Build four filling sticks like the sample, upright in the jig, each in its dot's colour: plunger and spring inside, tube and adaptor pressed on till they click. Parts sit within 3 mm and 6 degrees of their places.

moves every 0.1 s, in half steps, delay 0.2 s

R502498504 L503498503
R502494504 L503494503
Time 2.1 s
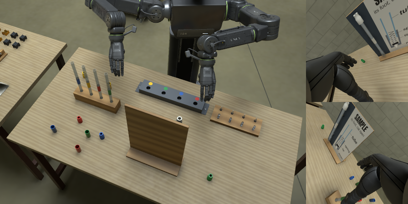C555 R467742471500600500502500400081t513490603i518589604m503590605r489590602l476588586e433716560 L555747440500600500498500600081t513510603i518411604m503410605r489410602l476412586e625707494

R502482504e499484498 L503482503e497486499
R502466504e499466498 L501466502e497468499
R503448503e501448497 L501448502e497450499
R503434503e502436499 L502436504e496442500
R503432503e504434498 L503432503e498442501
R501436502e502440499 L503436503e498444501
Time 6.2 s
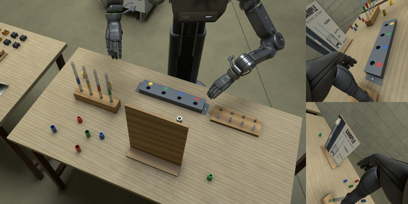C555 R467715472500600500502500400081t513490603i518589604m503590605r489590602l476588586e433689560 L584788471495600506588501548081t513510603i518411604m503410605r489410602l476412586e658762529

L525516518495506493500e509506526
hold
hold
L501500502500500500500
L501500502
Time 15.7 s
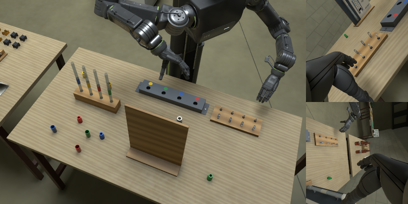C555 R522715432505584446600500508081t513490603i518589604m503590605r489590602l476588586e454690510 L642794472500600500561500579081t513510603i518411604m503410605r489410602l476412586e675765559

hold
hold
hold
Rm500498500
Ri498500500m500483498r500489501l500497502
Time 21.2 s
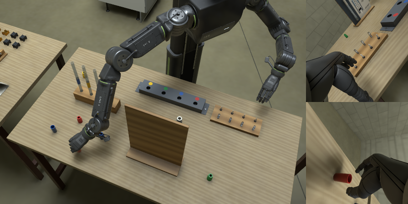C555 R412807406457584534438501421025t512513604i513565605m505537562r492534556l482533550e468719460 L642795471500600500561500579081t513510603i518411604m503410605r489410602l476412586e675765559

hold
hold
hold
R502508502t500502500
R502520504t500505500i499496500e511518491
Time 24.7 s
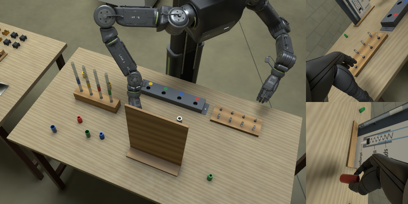C555 R479797439458590487552512416008t513524604i513553605m506538553r492534548l482534544e452699501 L642795471500600500561500579081t513510603i518411604m503410605r489410602l476412586e675764559

R619524519505448490500
R619524519507448492500
R619524521507448492500
R617522521507450492500
R617518524505450492500
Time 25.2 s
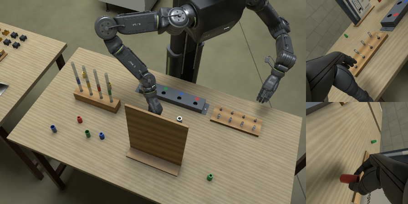C555 R501802442468592478577512437008t513524604i513553605m506538553r492534548l482534544e454704489 L642795471500600500561500579081t513510603i518411604m503410605r489410602l476412586e675764559

R616514526505450492500
R616508532505450492500
R616502536507450492500
R613492542507450492500
R607482550507450492500
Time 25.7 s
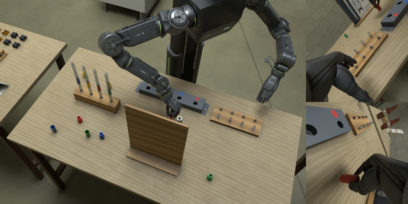C555 R528807447482594472596510472008t513524604i513553605m506538553r492534548l482534544e459712473 L642795471500600500561500579081t513510603i518411604m503410605r489410602l476412586e675764559

R596468561505450492500
R583456570505450492500
R569456575505450492500
R557468570507450492500
R542492555505456492500
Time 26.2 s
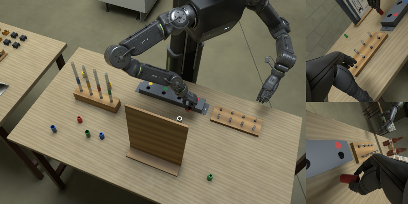C555 R550803457497596472600505507008t513524604i513553605m506538553r492534548l482534544e466718463 L643795471500600500561500579081t513510603i518411604m503410605r489410602l476412586e675764559

R529512538504464494500
R516518523502476496500
R507512511502488498500
hold
hold
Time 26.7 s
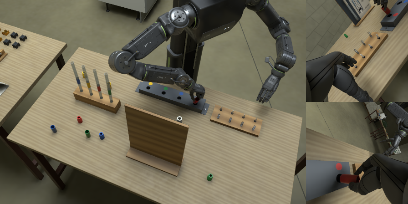C555 R559800467508597475594501534008t513524604i513553605m506538553r492534548l482534544e471722458 L643795471500600500561500579081t513510603i518411604m503410605r489410602l476412586e675764559

hold
hold
hold
R498500502
hold
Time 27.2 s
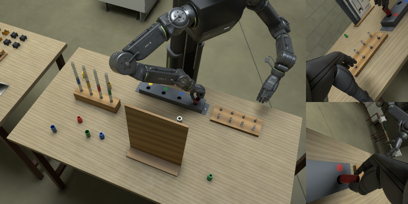C555 R559801468510597476593500538008t513524604i513553605m506538553r492534548l482534544e471722457 L643795471500600500561500579081t513510603i518411604m503410605r489410602l476412586e675764559

hold
hold
hold
R500502502
R500504502e505498492
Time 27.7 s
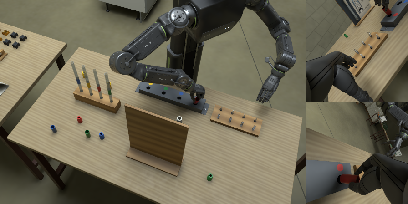C555 R559802468510597476593500537008t513524604i513553605m506538553r492534548l482534544e471722457 L643795471500600500561500579081t513510603i518411604m503410605r489410602l476412586e675764559

R500508504
R502508504
R502510502
R502508500
R500506498
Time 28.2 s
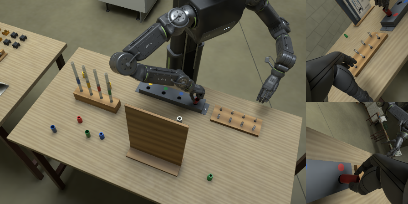C555 R559803468510597476593500537009t513524604i513553605m506538553r492534548l482534544e472722457 L643795471500600500561500579081t513510603i518411604m503410605r489410602l476412586e675765559

R500504496
R500506500492500497500
R497506508478500494500
R495508516469500492500
R495506520463500489500
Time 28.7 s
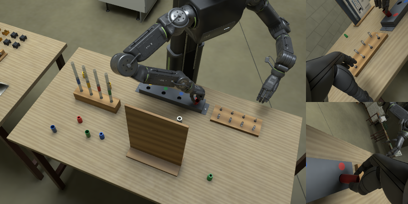C555 R559804467510597476593500537009t513524604i513553605m506538553r492534548l482534544e472723456 L643795471500600500561500579081t513510603i518411604m503410605r489410602l476412586e675765559

R495506520465500489500
R497508516471500490500
R499510510480500493500
R500512506
R500514504
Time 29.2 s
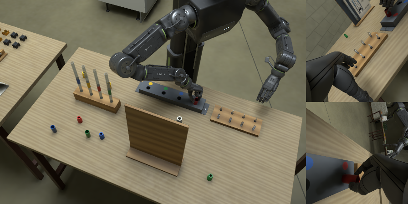C555 R559806470515588455593503537008t513524604i513553605m506538553r492534548l482534544e471727459 L643795471500600500561500579081t513510603i518411604m503410605r489410602l476412586e675765559

R500514504
R500514502
R500514502
hold
hold
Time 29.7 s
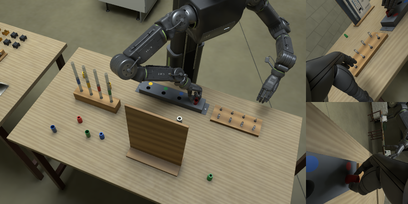C555 R559809470517586451593503537009t513524604i513553605m506538553r492534548l482534544e471730459 L643795471500600500561500579081t513510603i518411604m503410605r489410602l476412586e675765559

Rt502512497i502489497r500501499l500501499
hold
hold
Rt501507498i501494498
Rt500501500i500499500l500499501
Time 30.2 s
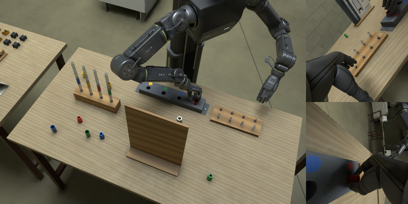C555 R559810470517586451593503537009t513524604i513553605m506538553r492535547l482535543e472731459 L643795471500600500561500579081t513510603i518411604m503410605r489410602l476412586e675765559

R500498502t500499500i500501500r500499501
Rt500498500i500502500
Rt500498500i500502500
R500496502t500498500i500503500
R500482502t500493500i500508500m500499503r500500502l500500501
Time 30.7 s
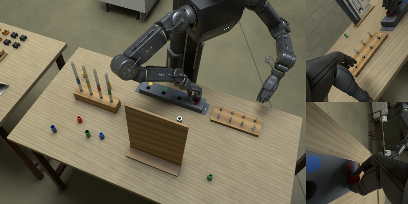C555 R559810470517586451593503537011t513522605i513554605m506538553r492534548l482534544e472731459 L643795471500600500561500579081t513510603i518411604m503410605r489410602l476412586e675765559

R500464498498504500500t500492500i500510500m500499506r500500503
R499458480498518500500m500499507r500499503l501499504
R501466456498532500500m500500506r500500505l500500503
R502484424500542500500l500500502
R501504398500548500500m500500503l500500501
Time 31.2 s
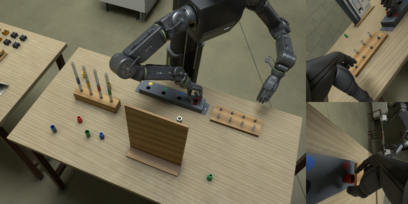C555 R559806470516585451593503536022t513515605i513563605m506537557r492534550l481534545e470728460 L643795471500600500561500579081t513510603i518411604m503410605r489410602l476412586e675765559

R501520378498550500500r500500502l501499503
R501532372498550500500e530516472
R501538370498550500500e536520469
R497540369498550500500e540522469
R485540371496550500500
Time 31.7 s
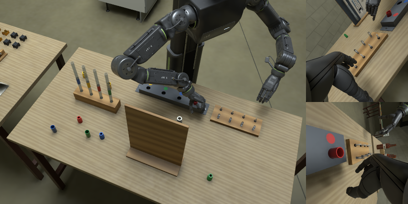C555 R558806449499585448600503503025t512513605i513566605m506536562r492534555l482532550e473729457 L643795471500600500561500579081t513510603i518411604m503410605r489410602l476412586e675765559

R467534377496550500500
R438522393498550500500
R412508415498550500500
R387490448498550500500
R375478475498550502500
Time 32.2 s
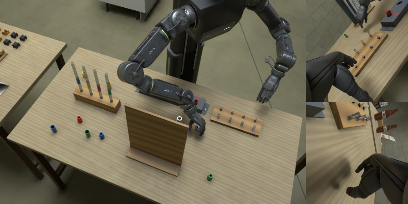C555 R555814425483585450596503472025t512513605i513566605m506536562r492534556l482532550e478732453 L643795471500600500561500579081t513510603i518411604m503410605r489410602l476412586e675765559

R370466499498550502500
R371462515498550502500
R372456527498550502500
R375454535498550502500
R377452541498550502500
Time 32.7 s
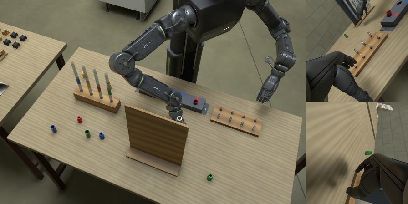C555 R528810417465585460578503438025t512513605i513566605m506536563r492534556l482532550e469724461 L642795471500600500561500579081t513510603i518411604m503410605r489410602l476412586e675765559

R378452545498548502500
R378452547500548500500e463430568
R378452547500550500500
R376454545500550500500
R374456545500550502500
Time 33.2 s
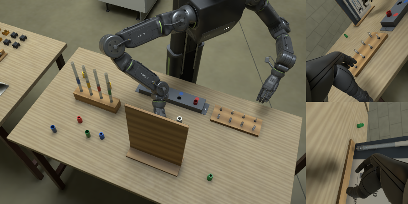C555 R505802424454584472555502417025t512513605i513566605m506536563r492534556l482532550e460709472 L642795471500600500561500579081t513510603i518411604m503410605r489410602l476412586e675765559

R373458543500550502500
R371462539500550502500
R369466533498550502500
R368470528498550502500
R364478520498550502500
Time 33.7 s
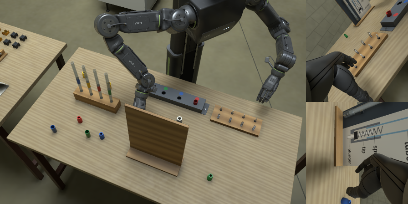C555 R477792434447584491519502402025t512513605i513566605m506536563r492534556l482532550e455695487 L642795471500600500561500579081t513510603i518411604m503410605r489410602l476412586e675765559

R363486512500550502500
R364502494500550502500
R367520478500550502500
R377540459498550500500
R387556448498550500500
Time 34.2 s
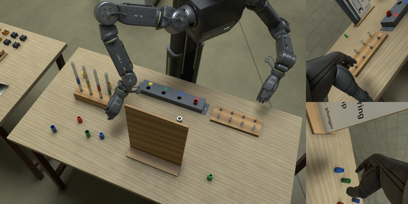C555 R449788438446584510484501401025t512513605i513566605m506536563r492534556l482532550e455689495 L642795471500600500561500579081t513510603i518411604m503410605r489410602l476412586e675765559

R404566445498548502500
R422572448498548502500
R445568462498542502500
R466558475498532502500
R485538489500520502500
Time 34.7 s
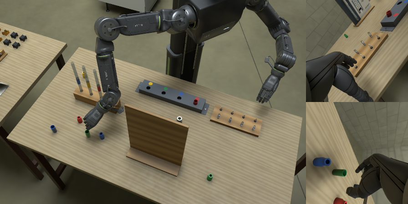C555 R426799429453584527451501413025t512513605i513566605m506536563r492534556l482532550e456700482 L642795471500600500561500579081t513510603i518411604m503410605r489410602l476412586e675765559

R496520496
hold
hold
hold
R500510502t500503500i500497500
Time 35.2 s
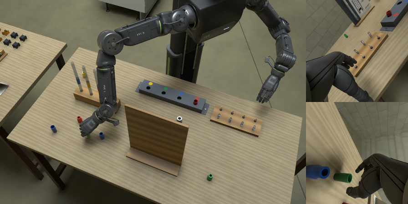C555 R422807426457584534438500421025t512513605i513566605m506536563r492534556l482532550e459709474 L642795471500600500561500579081t513510603i518411604m503410605r489410602l476412586e675765559

R500520502t500505500i500495500
R500528502t500505500
R502528502t500505500i500495500
R500518502t500504500i500495500
R502510502t500504500i500495500
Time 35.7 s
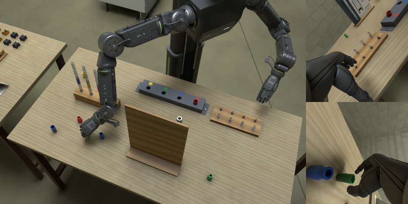C555 R422810426457584534438500421020t513517605i513561605m506536563r492534556l482532550e460711472 L642795471500600500561500579081t513510603i518411604m503410605r489410602l476412586e675765559

Rt500504500i500495500
Rt500505500i500495500
Rt500505500i500495500
R502496502t500501500i500498500
R502484502500492500500t500504498i500495498m500500499r500500499l500500499
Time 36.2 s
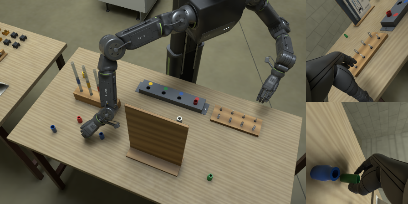C555 R421813426457584534438500421011t513522605i513555606m506536563r492534556l482532550e460712471 L642795471500600500561500579081t513510603i518411604m503410605r489410602l476412586e675765559

R504468504500484500500t501509497i502490497m500500497r500500498l500500498
R513454509498470500500t501513496i502488496r500500497
R527450516498460500500m500500497l501500498
R544454525500454500500m500500497r500500498l501500498
R560462532500452500500r500500498e482454557
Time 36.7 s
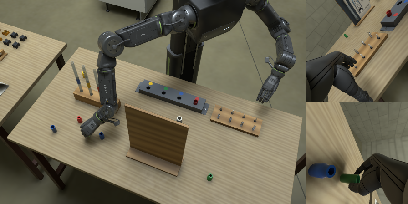C555 R422809426455584531445500417008t513524604i513553605m506537560r492534554l482532549e459709474 L642795471500600500561500579081t513510603i518411604m503410605r489410602l476412586e675765559

R573474537500450498500m500500497r500500498l500500498e486460551
R581482538500450498500
R588486536500450498500m500500497r499500498l500500498
R590488531500450500500
R593488523500448498500t502512497m500500498r500500498l500501498
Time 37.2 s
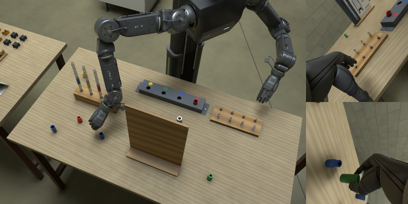C555 R432802430447584515472500404008t512524604i513553605m506537557r492534551l483533546e456699484 L642795471500600500561500579081t513510603i518411604m503410605r489410602l476412586e675765559

R593488513500448498500
R592488507500448498500
R592488503500450500500m500501499r500501499l500501499
R592488509500450500500
R589488518500450500500
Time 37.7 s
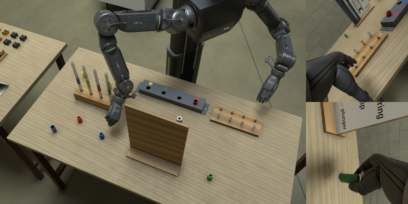C555 R452799434446584494511500401008t513524604i513553605m506537554r492533549l482533544e455695489 L642795471500600500561500579081t513510603i518411604m503410605r489410602l476412586e675765559

R586488532500448498500
R581490542500448498500r499501499l500501500
R578492552500448498500
R576494558500450498500
R572494563500450500500
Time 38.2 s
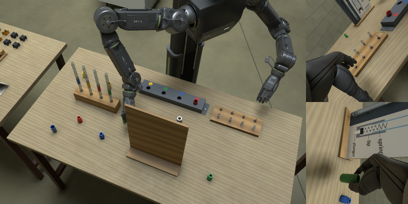C555 R470797437451584475545500411009t513524604i513553605m506538553r492535548l482534543e455693491 L642795471500600500561500579081t513510603i518411604m503410605r489410602l476412586e675765559

R569494565500450500500
R565494567500448500500
R561494565500448498500
R556496560502448498500
R550496556502450498500
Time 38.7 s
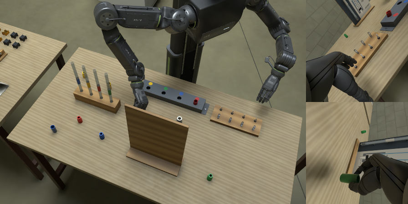C555 R485796448462583460573500432009t513524604i513553605m506538553r491535547l482535543e455691495 L642795471500600500561500579081t513510603i518411604m503410605r489410602l476412586e675765559

R543496549502456500500e501494510
R535498541500464500500e499496508
R524498528500476500500
hold
hold
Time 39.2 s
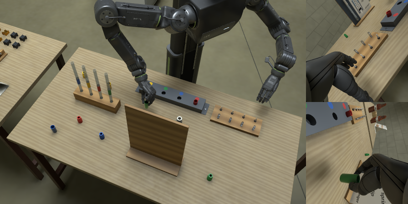C555 R495795458477584450591500459009t513524604i513553605m506538553r491535547l482535543e455689497 L642795471500600500561500579081t513510603i518411604m503410605r489410602l476412586e675765559

hold
hold
B499499499
B495495495
B487487487
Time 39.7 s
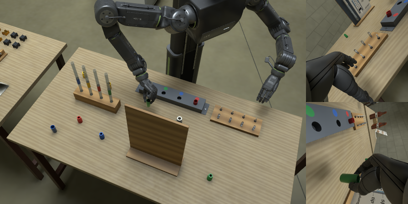C555 R497795460480584449593500464009t513524604i513553605m506538553r491535547l482535543e455689497 L642795471500600500561500579081t513510603i518411604m503410605r489410602l476412586e675765559

B477477477
B468468468
B461462460
B456457456
B453455454
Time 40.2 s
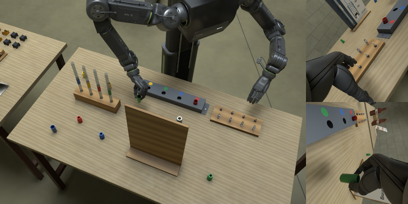C555 R485794466477584450592501460009t513524604i513553605m506538553r491535547l482535543e440689508 L631795470499600500565500576081t513510603i518411604m503410605r489410602l476412586e664765556

B454456454
B456459456
B461463461
B468469468
B477477476
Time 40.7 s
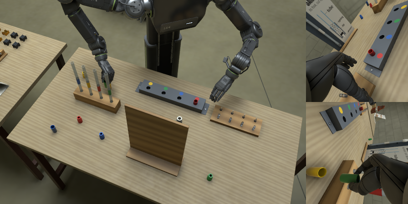C555 R437795494470584455583500444009t513524604i513553605m506538553r491535547l482535543e405689539 L581795473500600500577500563081t513510603i518411604m503410605r489410602l476412586e633765551

B487487486
hold
hold
hold
hold
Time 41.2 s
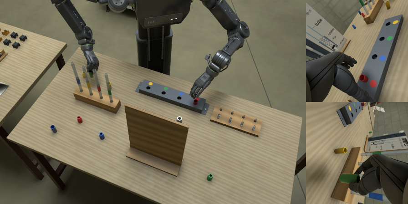C555 R419795509467584457579499438009t513524604i513553605m506538553r491535547l482535543e391689556 L561794477500600500582500557081t513510603i518411604m503410605r489410602l476412586e619765550

hold
hold
hold
hold
hold
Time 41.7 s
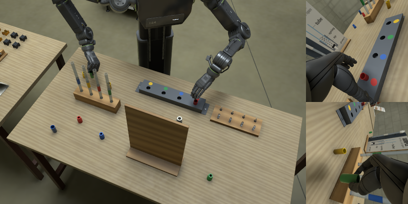C555 R420795508466584457579500438009t513524604i513553605m506538553r491535547l482535543e391689556 L562795476500600500582500558081t513510603i518411604m503410605r489410602l476412586e619765550

hold
hold
R512498491504490499500
R530498477506478499500
R551498455510470500500
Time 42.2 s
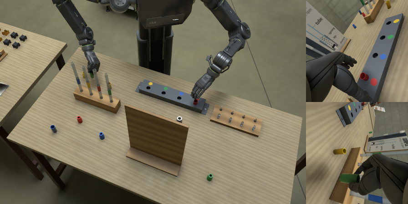C555 R420795508466584457579500438009t513524604i513553605m506538553r491535547l482535543e391689556 L563795476500600500582500558081t513510603i518411604m503410605r489410602l476412586e619765550

R568498439510466500500
R588498426510466500500
R601496423510464498500
R614496427510464498500
R623496435510466498500
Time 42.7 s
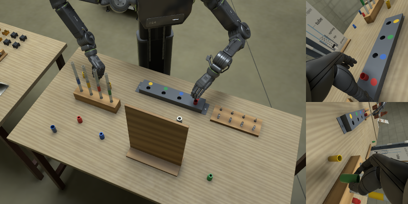C555 R430795499474586457589503454009t513524604i513553605m506538553r491535547l482535543e390691549 L563795476500600500582500558081t513510603i518411604m503410605r489410602l476412586e619765550

R631496445512466497500
R635496453510466498500
R637496462509466496500
R637496471509466496500
R637494479511466495500
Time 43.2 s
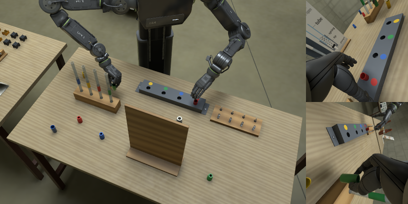C555 R455795485485590459597505478009t513524604i513553605m506538553r491535547l482535543e389702528 L563795476500600500582500558081t513510603i518411604m503410605r489410602l476412586e619765550

R639494489512464497500
R641494498512462497500
R643494508512462497500
R641496515512462497500
R638500522510464498500
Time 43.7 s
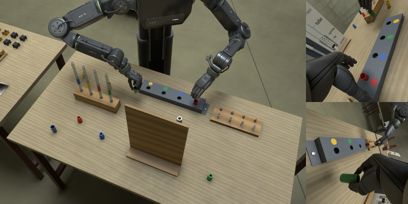C555 R483795480496593464600504501009t513524604i513553605m506538553r491535547l482535543e395735521 L563795476500600500582500558081t513510603i518411604m503410605r489410602l476412586e619765550

R629510524510464498500
R614520523510466498500
R583532520510470498500
R552538513508476498500
R525532509
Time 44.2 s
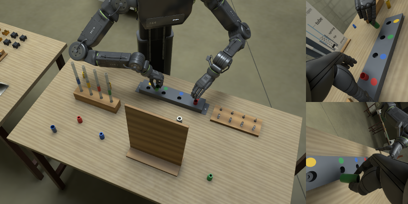C555 R508796483505596471597502524009t513524604i513553605m506538553r491535547l482535543e416758508 L563795476500600500582500558081t513510603i518411604m503410605r489410602l476412586e619765550

hold
R503506503
hold
hold
hold
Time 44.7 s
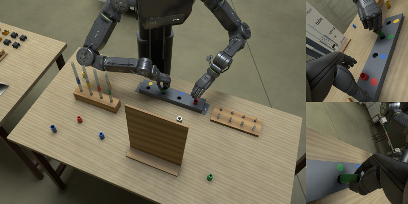C555 R518802485509597476593501537009t513524604i513553605m506538553r491535547l482535543e422762506 L563795476500600500582500558081t513510603i518411604m503410605r489410602l476412586e619765550

R500502500
R502506498
R502508500
R502510500
R502508500
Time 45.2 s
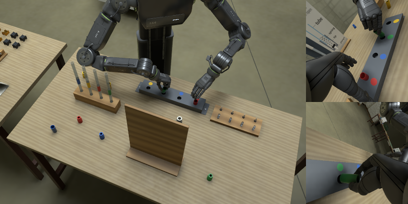C555 R518802485509597476593500537009t513524604i513553605m506538553r491535547l482535543e423763506 L563795476500600500582500558081t513510603i518411604m503410605r489410602l476412586e619765550

R502508498
R502506498
R502506498498500498500
R499504504484500493500
R494506512473500488500
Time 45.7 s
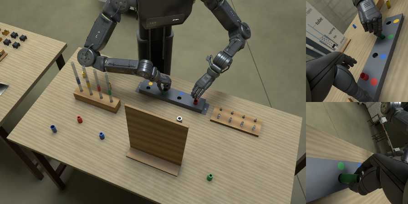C555 R518804485509597476593500537009t513524604i513553605m506538553r491535547l482535543e423763506 L563795476500600500582500558081t513510603i518411604m503410605r489410602l476412586e619765550

R492506518463500484500
R490506521461500484500
R492506518466498485500
R495508513473498490500
R496512509
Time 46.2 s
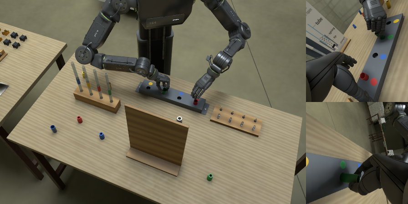C555 R518805486516590460593500537009t513524604i513553605m506538553r491535547l482535543e419764512 L563795476500600500582500558081t513510603i518411604m503410605r489410602l476412586e619765550

R499514506491500496500
R499516504
R498514502
R498514502
R500512502
